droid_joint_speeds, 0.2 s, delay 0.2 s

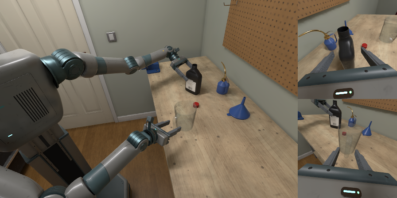R joints 47 -15 -80 74 -133 30 -2, 465 471 88, 10 90 -42, 99 -11 0, 62. L joints -16 60 63 42 -81 83 -83, 347 916 132, 85 -15 -50, -17 -99 0, 112. Torso joints 845. Camera 760 -1 718, -54 57 -62, 78 62 -11

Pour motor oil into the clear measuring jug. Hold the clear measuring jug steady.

[0.08, -0.03, -0.11, -0.07, 0.05, -0.10, 0.08, 0.51, 0.05, 0.00, -0.06, -0.02, 0.00, -0.02, -0.01, 0.13, -0.001]
